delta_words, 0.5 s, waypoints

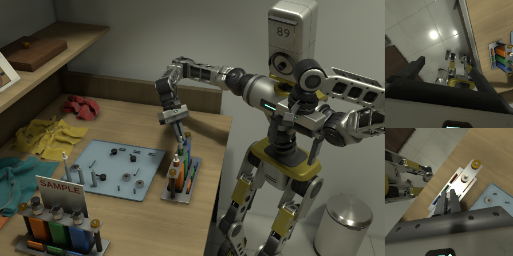R -17 773 1094, 32 85 -42, -79 0 -61, 8. L 276 533 723, 0 100 0, -67 0 74, 110. Base. Camera 977, 2 55 83, 100 -4 0

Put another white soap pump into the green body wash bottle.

R down 34 tipaway 0 close 3 L right 1 B500500500
